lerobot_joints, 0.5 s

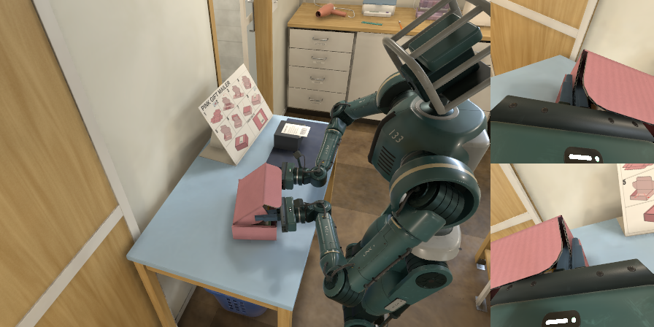R joints 42 38 -92 107 -49 -75 113, 508 -124 110, 100 3 -4, 3 -99 -10, 2. L joints 34 22 -85 101 -50 -91 102, 485 76 107, 98 19 -6, 20 -98 10, 2. Torso joints 456. Base. Camera 317 850 1019, 19 -74 -65, -98 -20 -6
{"right_j1.pos": 42.0, "right_j2.pos": 37.8, "right_j3.pos": -91.7, "right_j4.pos": 106.5, "right_j5.pos": -49.1, "right_j6.pos": -74.8, "right_j7.pos": 112.8, "right_grip.pos": 2, "left_j1.pos": 34.4, "left_j2.pos": 21.9, "left_j3.pos": -85.2, "left_j4.pos": 101.0, "left_j5.pos": -50.1, "left_j6.pos": -90.6, "left_j7.pos": 102.0, "left_grip.pos": 2, "t1.pos": 455.5, "forward.pos": 0.0, "left.pos": 0.0, "turn_left.pos": 0.0}

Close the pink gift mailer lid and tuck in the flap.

{"right_j1.pos": 41.8, "right_j2.pos": 37.3, "right_j3.pos": -91.4, "right_j4.pos": 106.4, "right_j5.pos": -46.9, "right_j6.pos": -75.1, "right_j7.pos": 112.1, "right_grip.pos": 0, "left_j1.pos": 34.5, "left_j2.pos": 24.0, "left_j3.pos": -86.6, "left_j4.pos": 103.6, "left_j5.pos": -49.5, "left_j6.pos": -89.5, "left_j7.pos": 98.3, "left_grip.pos": 15, "t1.pos": 455.1, "forward.pos": 0.0, "left.pos": 0.0, "turn_left.pos": 0.0}
